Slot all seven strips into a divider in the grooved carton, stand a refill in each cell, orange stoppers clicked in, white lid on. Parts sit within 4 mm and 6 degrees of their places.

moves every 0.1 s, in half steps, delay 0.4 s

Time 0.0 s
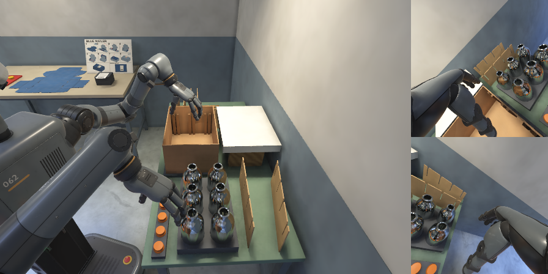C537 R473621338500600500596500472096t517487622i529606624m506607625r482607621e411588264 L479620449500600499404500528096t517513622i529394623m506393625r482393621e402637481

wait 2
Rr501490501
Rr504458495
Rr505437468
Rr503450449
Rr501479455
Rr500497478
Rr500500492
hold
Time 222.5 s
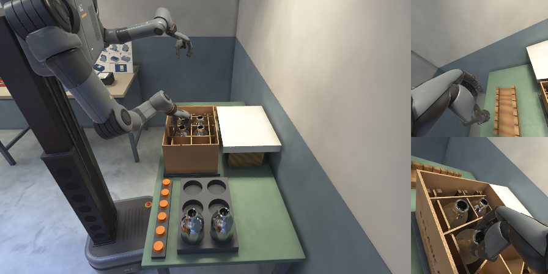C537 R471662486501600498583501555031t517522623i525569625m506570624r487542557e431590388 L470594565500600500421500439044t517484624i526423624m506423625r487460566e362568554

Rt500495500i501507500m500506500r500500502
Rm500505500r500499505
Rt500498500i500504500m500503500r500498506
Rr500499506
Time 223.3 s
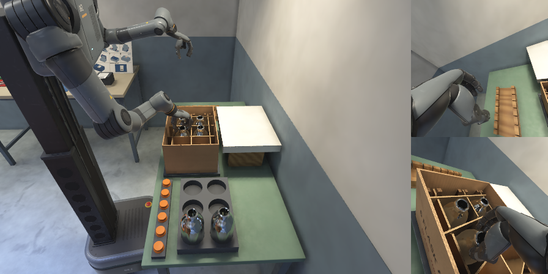C537 R471663486500600498583501555045t516516623i526577625m506577625r487540562e431590388 L470594565500600500421500439044t517484624i526423624m506423625r487460566e362568554

R501454497t501491500i501509500m500509500e514494485
R503426490503500501500t500492500
R505412477504498501500m500504500
R512434437503492501500
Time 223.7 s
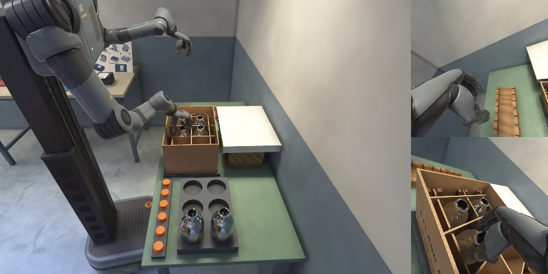C537 R471663486500600498583501555045t516516623i526577625m506578625r487540566e431590388 L470594565500600500421500439044t517484624i526423624m506423625r487460566e362568554

R522468393500486500500e510466389
R524492371500484500500e507452375
R524500369500486500500e501442381
R524500371500486500500
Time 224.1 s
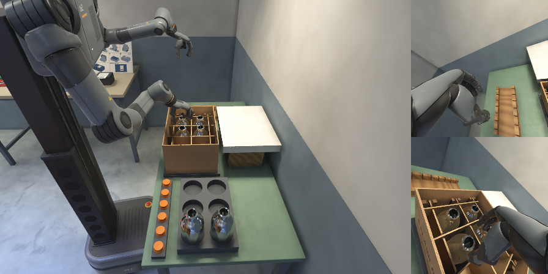C537 R471646482500600500582500557062t517508623i527586625m506586625r487540567e433588382 L470594565500600500421500439044t517484624i526423624m506423625r487460566e362568554

R524500371501484502500
R523502373501484502500
R523502373498484501500
R523500371498484501500e496404434
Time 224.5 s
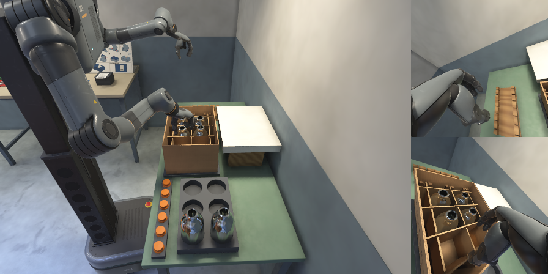C537 R476645455500600500576500565062t517507623i527586625m506586625r487540567e434579357 L470594565500600500421500439044t517484624i526423624m506423625r487460566e362569554

R525502366500484500500e497402444
R524502371500486500500
R523502371501486502500
R524500371501484502500
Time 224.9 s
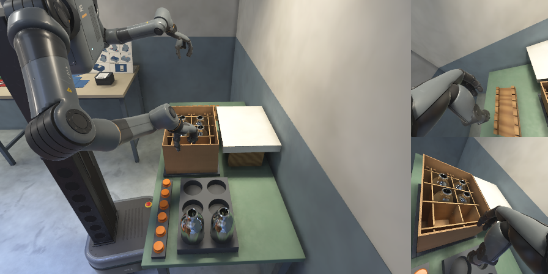C537 R482644427500600500567500574062t517507623i527586625m506586625r487540567e431561336 L470594565500600500421500439044t517484624i526423624m506423625r487460566e362569554

R524500371498484501500
R525502372498486501500
R525502372500486500500
R522502382500486500500
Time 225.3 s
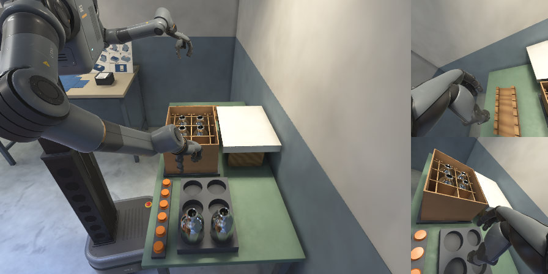C537 R487645398500600501558500581062t517507623i527586625m506586625r487540567e430541326 L470594565500600500421500439044t517484624i526423624m506423625r487460566e362569554

R515504399501488502500
R508514433501492502500
R505524466
R502518489498498501500
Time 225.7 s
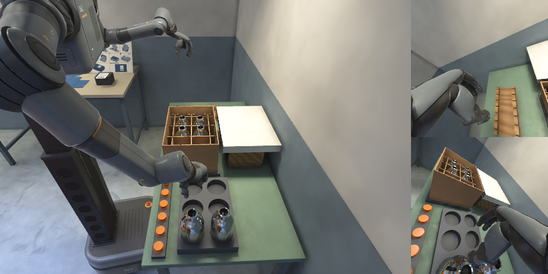C537 R492644370501600500549499587062t517507623i527586625m506586625r487540567e435527326 L470594565500600500421500439044t517484624i526423624m506423625r487460566e362569554

R502506499
hold
hold
R491516503t500504500i500498500m500497500
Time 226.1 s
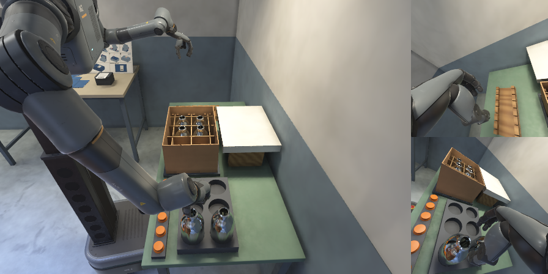C537 R494648357500600501544499590062t517507623i527586625m506586625r487540567e437528327 L470594565500600500421500439044t517484624i526423624m506423625r487460566e362569554

R485532505500502500500t500507500i500495500m500495500
R485546505m500495500
R486552503t500505500i500495500m500495500
R491548503t500504500i500495500m500495500
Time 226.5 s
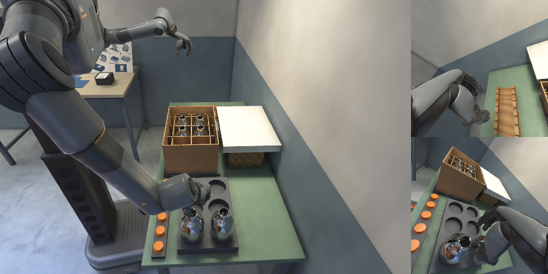C537 R494648358500600500544500590062t517507623i527586625m506586625r487540567e437528327 L470594565500600500421500439044t517484624i526423624m506423625r487460566e362569554

R496536501499500498500t500504500i500495500m500495500
R500520500t500503500i500495500m500495500
R500506500t500503500i500495500m500495500
Rt500504500i500495500m500495500
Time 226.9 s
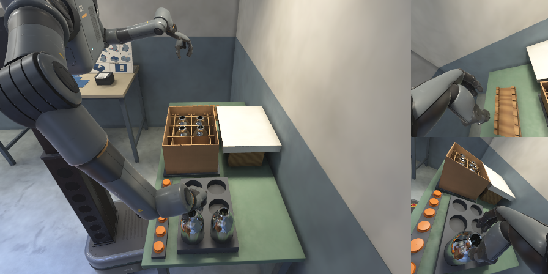C537 R491659359499600500545500589049t517515623i527580625m506579625r487540567e437535328 L470594565500600500421500439044t517484624i526423624m506423625r487460566e362569554

Ri499495500m500495500
Rt500504500i499495500m500495500
Rt500499500i499494500m500500499
Rt500501500i500499500m500499500
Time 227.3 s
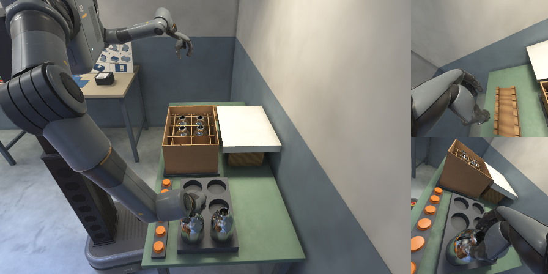C537 R491662359500600500545500589039t517518623i526574625m506573625r487540567e437540329 L470594565500600500421500439044t517484624i526423624m506423625r487460566e362569554

Rt501510499i500496499m500495499r500500499
Rt502519496i500493498m500491498r500500497
Rt501517496m500492497
Rt501517496i499491498m500491497r500500497
Rt501517496m500490497r500500497
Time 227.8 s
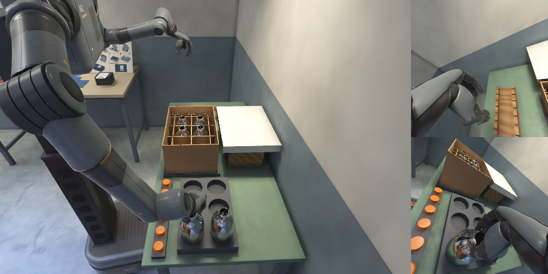C537 R491662359500600500545500589035t517518624i525569625m506571624r487540567e437540329 L470594565500600500421500439044t517484624i526423624m506423625r487460566e362569554

R500496500t501518496r500500497
R500484500r500500497
R500466500t502519496i499491498r500500497
R501444504t502520495i499490497m500489496
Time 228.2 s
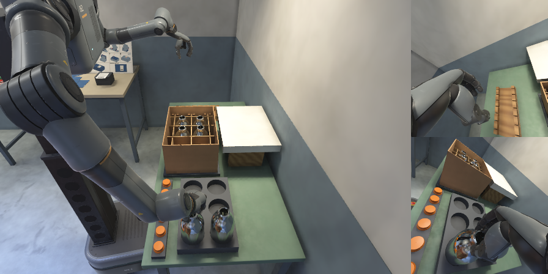C537 R491662359500600500545500589031t517521623i525569625m506569625r487540563e437540329 L470594565500600500421500439044t517484624i526423624m506423625r487460566e362569554

R501424510500502500500t502522495i499489497m500488496r500501498
R501412532500510500500t502523494r500501498
R503404556500516500500
R502402573500520500500r500501499
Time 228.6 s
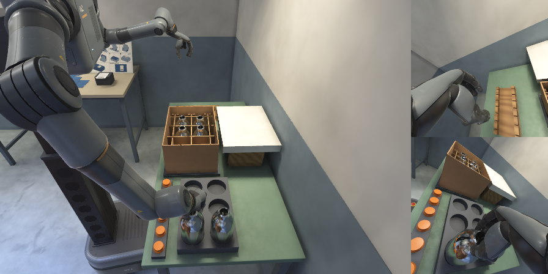C537 R491657359500600500545500589031t516521623i525568625m506569625r487540559e436537328 L470594565500600500421500439044t517484624i526423624m506423625r487460566e362569554

R505398581500522500500t503523494
R505400587501526502500
R505406594502526499500
R504420602502528499500
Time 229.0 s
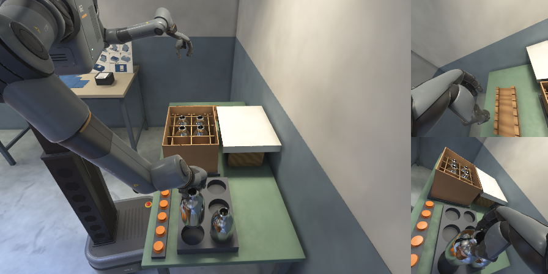C537 R491638367501600499552500585031t516521623i525568625m506569625r487541557e433522325 L470594565500600500421500439044t517484624i526423624m506423625r487460566e363569554

R503438611500532500500
R506454621500534500500
R508468624500536500500
R509482628502538499500
